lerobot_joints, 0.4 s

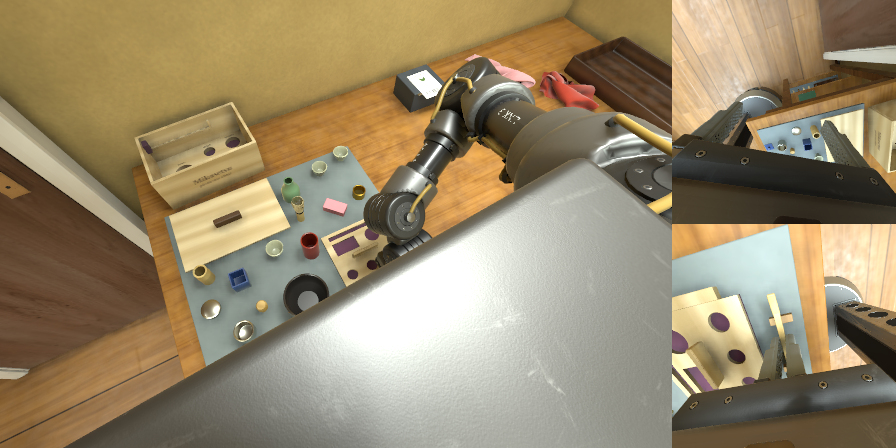R joints 63 33 -127 132 -63 -50 98, 220 -248 32, 0 0 -100, -100 5 0, 8. L joints 125 55 -128 128 -71 10 -144, 411 371 317, 0 0 -100, 84 -54 0, 110. Torso joints 862. Base. Head -30 62. Camera 106 -32 739, 41 -23 -88, -50 -87 0
{"right_j1.pos": 63.0, "right_j2.pos": 32.7, "right_j3.pos": -126.8, "right_j4.pos": 131.9, "right_j5.pos": -63.4, "right_j6.pos": -50.5, "right_j7.pos": 97.7, "right_grip.pos": 7, "left_j1.pos": 125.2, "left_j2.pos": 54.6, "left_j3.pos": -128.4, "left_j4.pos": 127.9, "left_j5.pos": -71.3, "left_j6.pos": 10.3, "left_j7.pos": -144.4, "left_grip.pos": 100, "t1.pos": 862.4, "forward.pos": 0.0, "left.pos": 0.0, "turn_left.pos": 0.0, "pan.pos": -29.9, "tilt.pos": 62.0}

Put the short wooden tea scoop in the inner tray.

{"right_j1.pos": 63.7, "right_j2.pos": 32.3, "right_j3.pos": -127.1, "right_j4.pos": 132.9, "right_j5.pos": -64.4, "right_j6.pos": -50.3, "right_j7.pos": 99.5, "right_grip.pos": 4, "left_j1.pos": 125.2, "left_j2.pos": 54.6, "left_j3.pos": -128.4, "left_j4.pos": 127.9, "left_j5.pos": -71.3, "left_j6.pos": 10.3, "left_j7.pos": -144.5, "left_grip.pos": 100, "t1.pos": 862.5, "forward.pos": 0.0, "left.pos": 0.0, "turn_left.pos": 0.0, "pan.pos": -29.9, "tilt.pos": 62.0}
